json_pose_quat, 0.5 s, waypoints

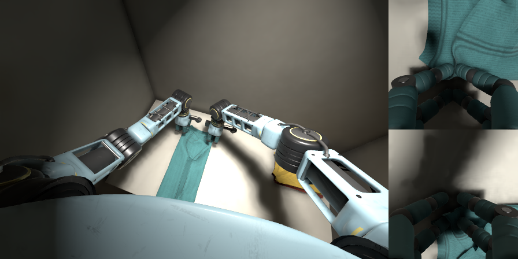R 484 -17 16, -6 1 -100, -99 14 6, 10, tips 19 -13 130, 19 12 129, -19 13 130, -19 -13 129. L 509 146 16, -5 1 -100, -99 15 5, 0, tips 18 9 128, 19 -7 128, -19 -5 127, -19 5 127. Base. Camera 119 13 719, 49 10 -87, 19 -98 0
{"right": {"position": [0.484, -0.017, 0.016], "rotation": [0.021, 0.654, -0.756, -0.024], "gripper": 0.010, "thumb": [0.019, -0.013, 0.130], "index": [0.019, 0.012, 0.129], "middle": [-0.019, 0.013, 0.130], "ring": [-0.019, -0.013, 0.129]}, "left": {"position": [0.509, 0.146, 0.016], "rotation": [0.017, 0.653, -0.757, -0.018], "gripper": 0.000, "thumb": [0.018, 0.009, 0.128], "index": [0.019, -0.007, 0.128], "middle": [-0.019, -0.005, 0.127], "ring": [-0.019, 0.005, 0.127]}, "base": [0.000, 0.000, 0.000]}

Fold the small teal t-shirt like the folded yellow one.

{"right": {"position": [0.478, -0.016, 0.016], "rotation": [0.022, 0.654, -0.756, -0.023], "gripper": 0.000, "thumb": [0.019, -0.008, 0.131], "index": [0.019, 0.008, 0.130], "middle": [-0.019, 0.009, 0.131], "ring": [-0.019, -0.008, 0.131]}, "left": {"rotation": [0.016, 0.653, -0.757, -0.017], "thumb": [0.018, -0.012, 0.117], "index": [0.019, 0.022, 0.107], "middle": [-0.019, 0.021, 0.107], "ring": [-0.019, -0.022, 0.108]}}
